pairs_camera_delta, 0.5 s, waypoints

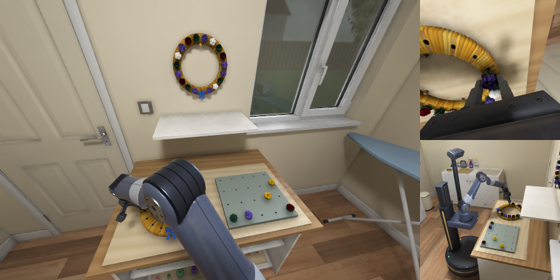R -323 309 669, -6 65 76, -98 9 -16, 35. Base. Head -10 30. Camera 691, 0 -87 -50

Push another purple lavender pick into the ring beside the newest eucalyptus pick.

position x=+0 y=+28 z=+16 rotation rx=+0.3 ry=-0.1 rz=+0.4 grip=-34 | base forward=+0 left=+0 turn_left=+0.0 | head pan=+0.0 tilt=+0.4
